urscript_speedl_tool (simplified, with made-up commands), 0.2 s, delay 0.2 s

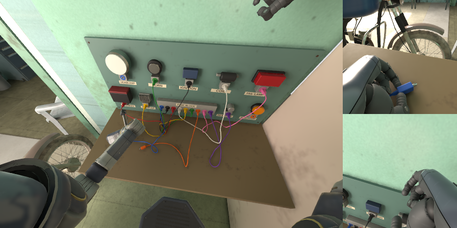R 195 65 373, -48 84 24, 16 -19 97, 24, tips 16 19 106, 16 74 108, 6 43 74, -10 40 66, -22 39 60. L -329 656 376, -27 86 43, 87 3 49, 1, tips 18 -34 106, 18 -58 109, 7 -44 67, -10 -40 60, -21 -40 54. Base. Camera 654, 0 76 65, 100 0 0

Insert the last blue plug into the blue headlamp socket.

right: speedl(in_tool([0.000, 0.000, 0.000, 0.00, 0.00, 0.00]), a=5)
right: rq_move(189)
right: set_thumb([0.000, 0.000, 0.000])
right: set_index([0.000, 0.000, 0.000])
right: set_middle([0.000, 0.000, 0.000])
right: set_ring([0.000, 0.000, 0.000])
right: set_little([0.000, 0.000, 0.000])
left: speedl(in_tool([0.069, 0.034, -0.111, -0.16, 0.02, 0.16]), a=5)
left: rq_move(255)
left: set_thumb([0.000, 0.000, 0.000])
left: set_index([0.001, 0.000, -0.005])
left: set_middle([0.000, 0.000, 0.000])
left: set_ring([0.000, 0.000, 0.000])
left: set_little([0.000, 0.000, 0.000])
set_base([0.000, 0.000, 0.00])
